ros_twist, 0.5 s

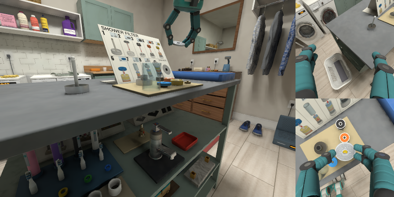R 495 -394 1045, 42 -16 -89, -37 -93 0, 40, tips 0 -29 145, 12 28 146, -12 28 146. L 399 287 1136, 72 -33 -61, -55 -81 -21, 126, tips 0 75 145, 12 -74 147, -12 -74 147. Base. Head -33 15. Camera 173 -51 954, 81 -53 -26, -55 -84 0

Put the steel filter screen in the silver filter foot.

right_twist: {linear: {x: 0.010, y: 0.040, z: 0.017}, angular: {x: 0.01, y: 0.00, z: 0.09}}
right_gripper: {position: 0.025}
right_thumb: {thumb_x: 0.000, thumb_y: 0.000, thumb_z: 0.000}
right_index: {index_x: 0.000, index_y: 0.000, index_z: 0.000}
right_middle: {middle_x: 0.000, middle_y: 0.000, middle_z: 0.000}
left_twist: {linear: {x: 0.000, y: 0.000, z: 0.000}, angular: {x: 0.00, y: 0.00, z: 0.00}}
left_gripper: {position: 0.126}
left_thumb: {thumb_x: 0.000, thumb_y: 0.000, thumb_z: 0.000}
left_index: {index_x: 0.000, index_y: 0.000, index_z: 0.000}
left_middle: {middle_x: 0.000, middle_y: 0.000, middle_z: 0.000}
cmd_vel: {linear: {x: 0.000, y: 0.000}, angular: {z: 0.000}}
head: {pan: 0.00, tilt: 0.00}
